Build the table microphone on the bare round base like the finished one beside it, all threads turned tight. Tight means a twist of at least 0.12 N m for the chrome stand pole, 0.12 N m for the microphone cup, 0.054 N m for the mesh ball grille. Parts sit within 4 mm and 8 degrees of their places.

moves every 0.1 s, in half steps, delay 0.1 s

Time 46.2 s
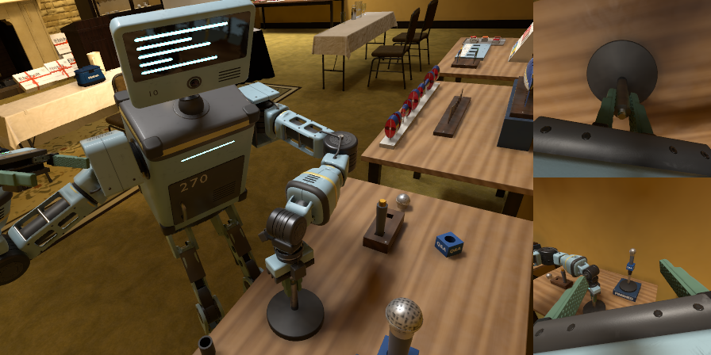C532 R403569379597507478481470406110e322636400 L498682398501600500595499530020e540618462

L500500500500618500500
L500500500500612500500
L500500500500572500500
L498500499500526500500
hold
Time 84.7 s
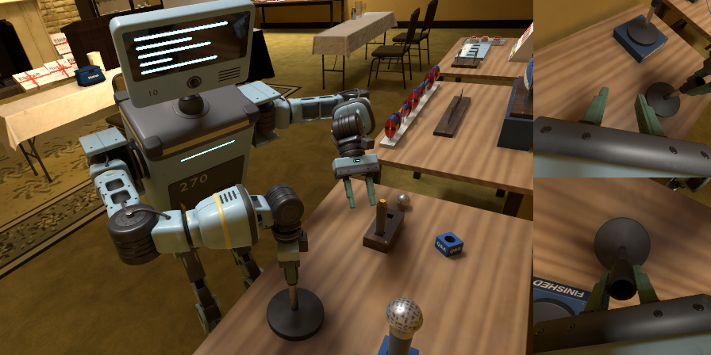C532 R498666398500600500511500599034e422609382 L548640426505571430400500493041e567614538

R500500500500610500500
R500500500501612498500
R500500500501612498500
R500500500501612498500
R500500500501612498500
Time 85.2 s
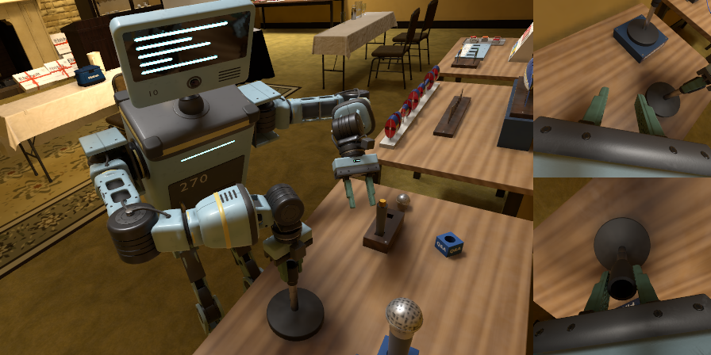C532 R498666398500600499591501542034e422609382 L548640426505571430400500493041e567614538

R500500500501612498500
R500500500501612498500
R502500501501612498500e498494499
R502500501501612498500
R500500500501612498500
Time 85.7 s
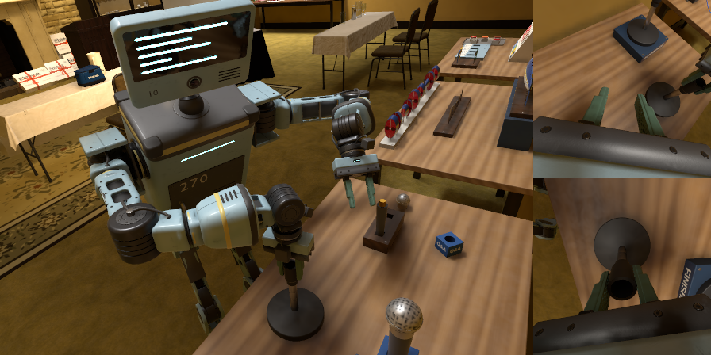C532 R498666398499600500580501441034e423608382 L548641426505571430400500493041e567614538

R500500500499612497500
R500500500499612497500
R500500500499612497500
R500500500499612497500
R500500500499612497500
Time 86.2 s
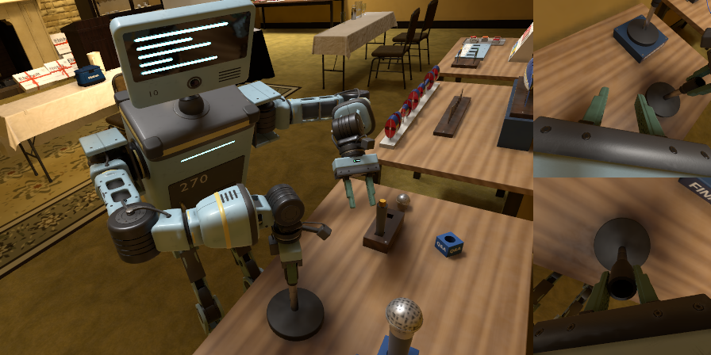C532 R498666398499600500487500401034e422609382 L548640426505571430400500493041e567614538

R500500500500612500500
R500500500500612500500e500492500
R500500500500612500500
R500500500500612500500
R500500500500612500500
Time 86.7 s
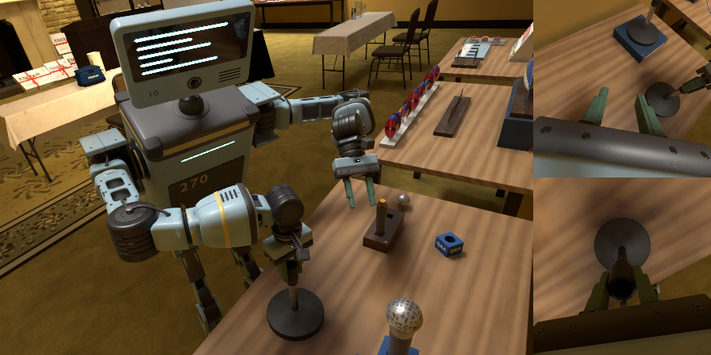C532 R498666398500600500407500463034e422608382 L548641426505571430400500493041e567614538

R500500500500612500500
R500500500500612500500
R500500500500612500500
R500500500501612498500
R500500500501606498500
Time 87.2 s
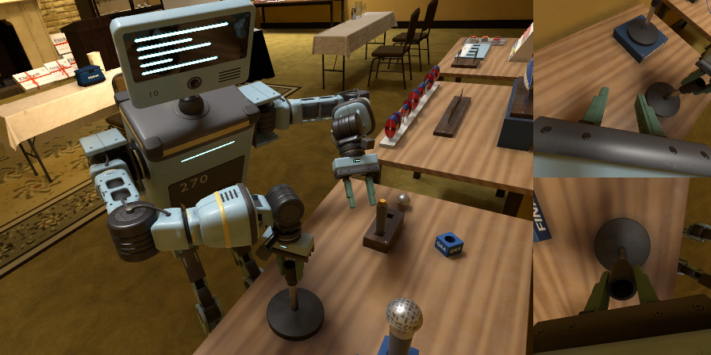C532 R498666398500600500423500563034e422608382 L548640426505571430400500493041e567614538

R500500500500568500500
R500500500500526500500
hold
hold
R500500500500500500514
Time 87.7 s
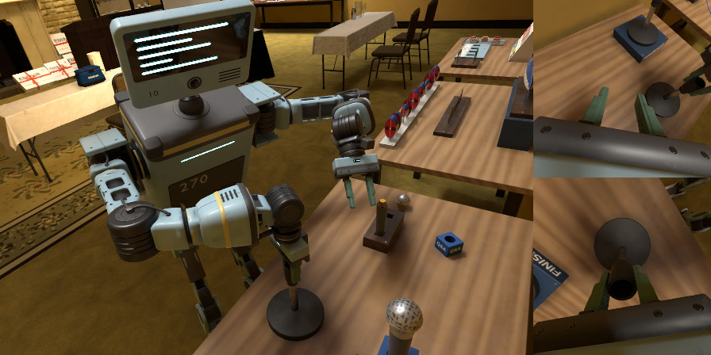C532 R498666398500600500455500589034e422608382 L548640426505571430400500493041e567614538

hold
hold
hold
R500500500500494500500
R500500500500456500500
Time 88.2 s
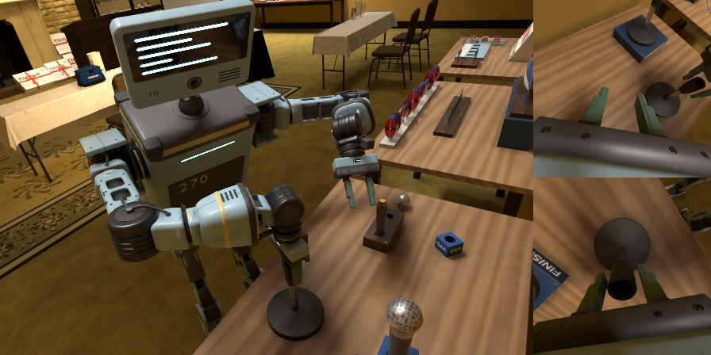C532 R498666398500600500454500589048e422608382 L548640426505571430400500493041e567614538

R500500500500414500500
R500500500498394499500e500496500
R500500500498388499500
R500500500500388500500
R500502500500388500500
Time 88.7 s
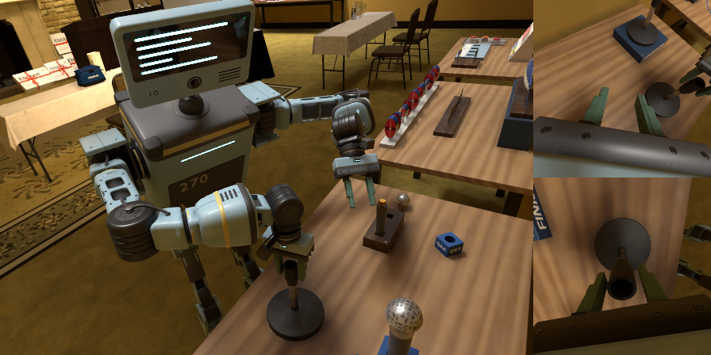C532 R498667398500600500401500513048e422608382 L548640426505571430400500493041e567614538

R500500500500388500500
R500500500499388502500
R500500500499388502500
R500500500500388500500
R500500500500388500500
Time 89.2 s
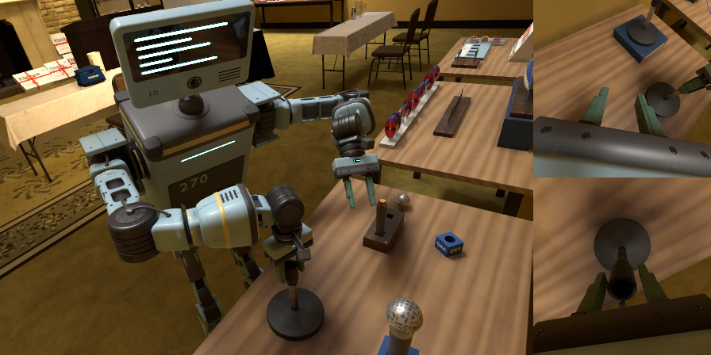C532 R498666398500600500432500426048e422609382 L548640426505571430400500493041e567614538

R500500500498388499500
R500500500498388499500
R500500500500390500500
R500500500500390500500e500494500
R500500500500388500500
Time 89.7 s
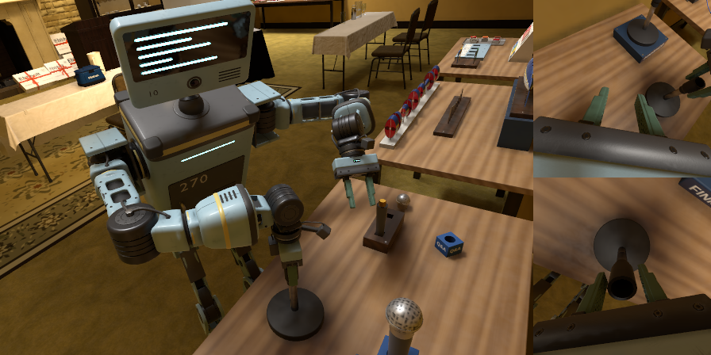C532 R498667398500600500531500405048e422609382 L548640426505571430400500493041e567614538

R500500500499388502500
R500502500499388502500
R500500500500388500500
R500500500500388500500
R500500500500388500500
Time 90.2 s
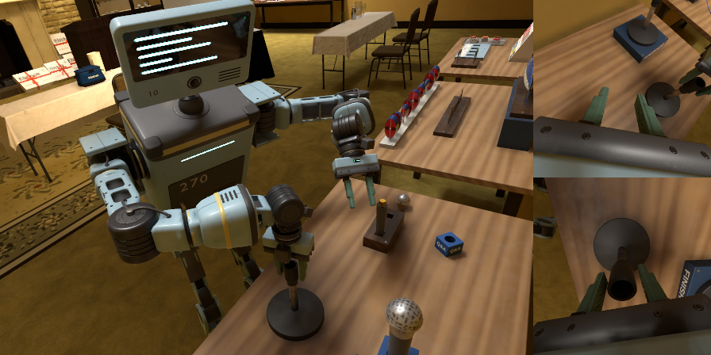C532 R498667398500600500598500481048e422609382 L548641426505571430400500493041e567614538

R500500500500388500500
R500500500500388500500
R500500500498388499500
R500500500498390499500
R500498500499390502500
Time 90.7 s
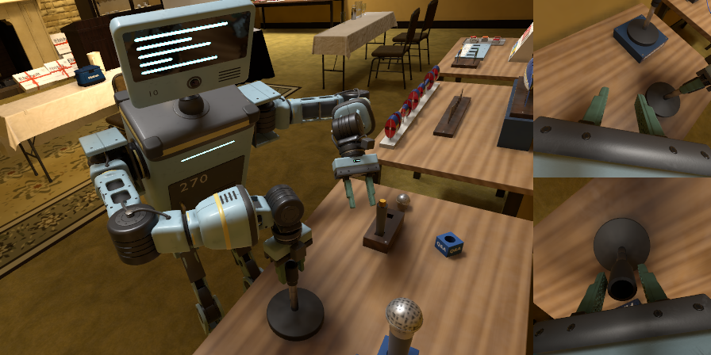C532 R498667398500600500564500577048e422610382 L548640426505571430400500493041e567614538

R500498500499388502481
R502500501500416500500
R500502500500464500500
R500500500500492500500
hold
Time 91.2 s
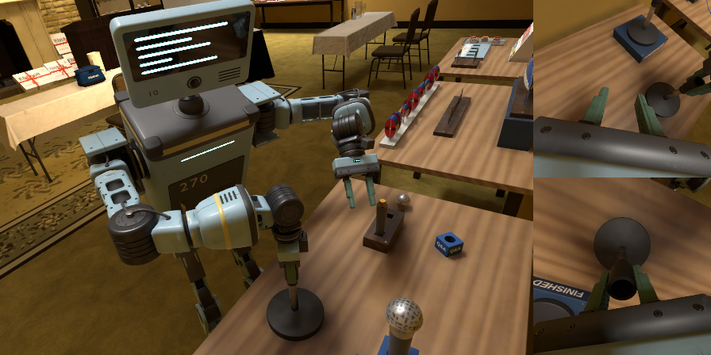C532 R498666398500600500500500600034e422610382 L548640426505571430400500493041e567614538

R500500500500530500500
R500500500500576500500e500492500
R500500500500604500500
R500500500500610500500
R500500500500612500500
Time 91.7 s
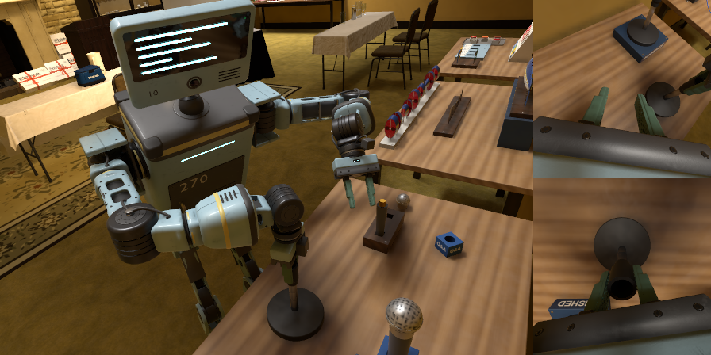C532 R498666398500600499556501583034e422609382 L548641426505571430400500493041e567614538

R500500500501612498500
R500500500501612498500
R500500500501612498500
R500500500501612498500
R500500500501612498500
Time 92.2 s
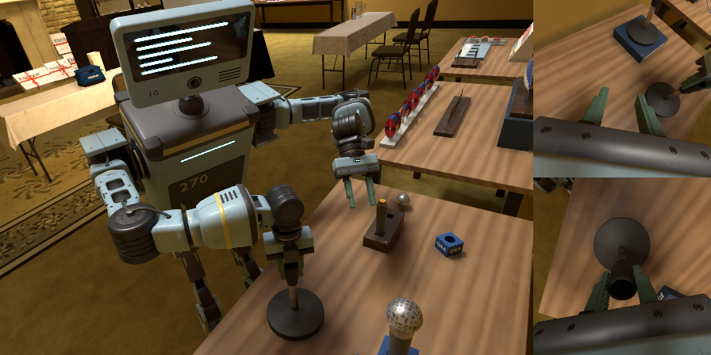C532 R498667398500600499600500492034e422609382 L548640426505571430400500493041e567614538

R500500500501612498500e498494499
R502500501501612498500
R502500501501612498500
R500500500501612498500
R500500500499612497500
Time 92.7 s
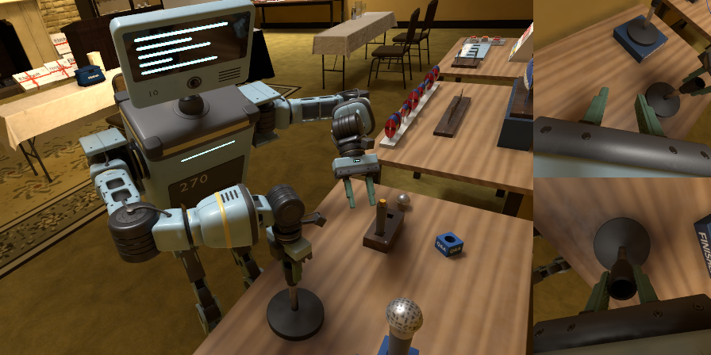C532 R498667398499600500531500405034e423609382 L548640426505571430400500493041e567614538

R500500500499612497500
R500500500499612497500
R500500500499612497500
R500500500501612498500
R500500500501612498500e500492500
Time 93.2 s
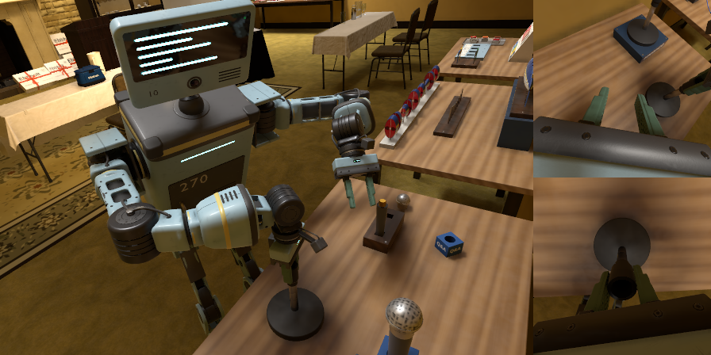C532 R498667398500600500440500420034e422609382 L548641426505571430400500493041e567614538

R500500500498612499500
R500500500500612500500
R500500500501612498500
R500500500498612499500
R500500500500612500500
